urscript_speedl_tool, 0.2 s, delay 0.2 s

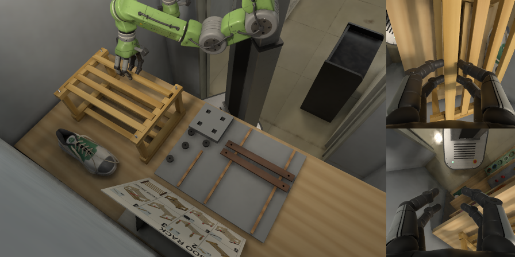R -130 879 1020, 0 100 0, 33 0 -94, 42, tips 18 -29 147, 18 29 147, -18 29 147, -18 -28 147. L -285 826 722, -14 96 -25, -52 -29 -80, 20, tips 18 18 146, 18 -19 146, -18 -18 146, -18 18 146. Base. Camera 1024, -4 87 49, 100 4 0

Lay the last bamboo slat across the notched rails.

speedl(in_tool([0.000, 0.000, 0.000, 0.00, 0.00, 0.00]), a=5) # right
rq_move(170) # right
set_thumb([0.000, 0.000, 0.000]) # right
set_index([0.000, 0.000, 0.000]) # right
set_middle([0.000, 0.000, 0.000]) # right
set_ring([0.000, 0.000, 0.000]) # right
speedl(in_tool([0.001, -0.009, 0.003, 0.20, 0.01, 0.01]), a=5) # left
rq_move(245) # left
set_thumb([0.000, 0.000, 0.000]) # left
set_index([0.000, 0.000, 0.000]) # left
set_middle([0.000, 0.000, 0.000]) # left
set_ring([0.000, 0.000, 0.000]) # left
set_base([0.000, 0.000, 0.00])
